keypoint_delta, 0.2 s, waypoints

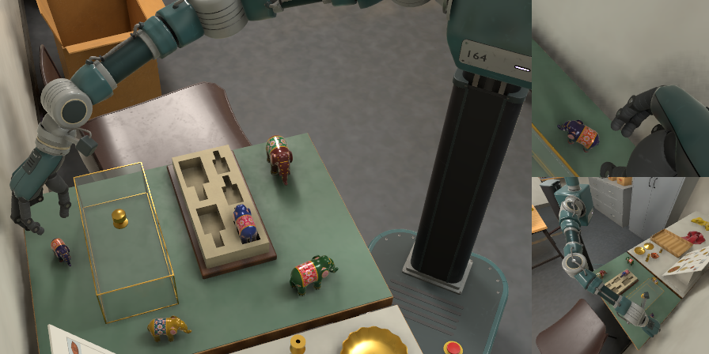R -394 1013 819, 11 99 -12, -79 1 -62, 37, tips 15 21 124, 24 72 125, 6 73 125, -10 40 66, -21 39 60. Base. Camera 1079, 0 74 67, 100 0 0

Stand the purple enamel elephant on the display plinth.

R513524467497500497504500503t500500500i500501501m500500500r501500500l500500500
